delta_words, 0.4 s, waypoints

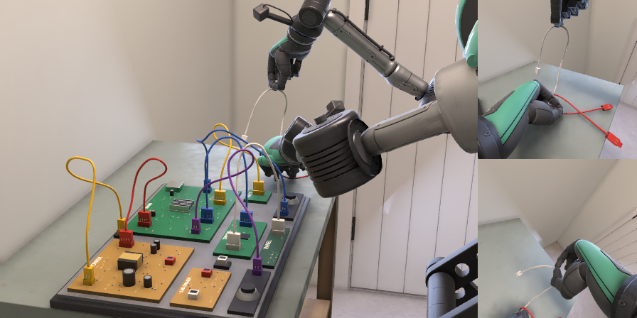R 78 349 1475, -16 99 -3, -23 0 97, 0, tips 18 38 107, 19 51 108, 7 44 66, -10 42 59, -22 41 53. L 111 499 1374, 26 83 49, 69 20 -70, 0, tips 15 -45 123, 17 -54 126, 7 -45 63, -10 -43 56, -22 -42 51. Base. Camera 514, 0 32 95, 100 0 0

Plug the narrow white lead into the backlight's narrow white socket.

R left 8 up 41 near 6 tipaway 0t500504498i501496497m500500500r500500500l501500500 L left 1 down 3 tipaway 0 open 1t502489496i502515494m500500500r500500500l500500500 B500500500
